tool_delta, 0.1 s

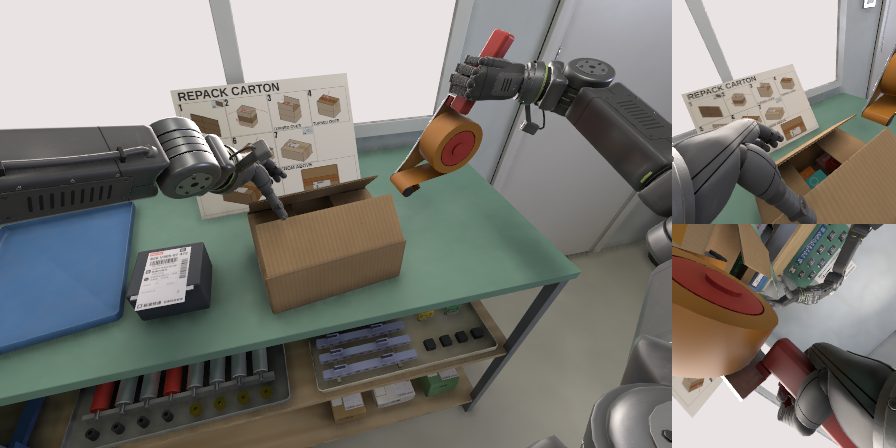R 201 192 608, -59 4 80, -80 -8 -59, 0, tips 7 31 90, 16 26 84, 5 24 71, -7 21 68, -15 22 66. L -93 324 442, 48 86 15, 15 8 -98, 81, tips 13 11 103, 18 -89 104, 3 -90 105, -11 -90 102, -24 -88 86. Base. Head -26 41. Camera 1346, 0 66 75, 100 0 0

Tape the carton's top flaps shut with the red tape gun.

R522504501502504498500t501505497i500500501m500499499r500499498l502499493 L486502521t500499500i500501500m500500500r500500500l500499500 B500500500
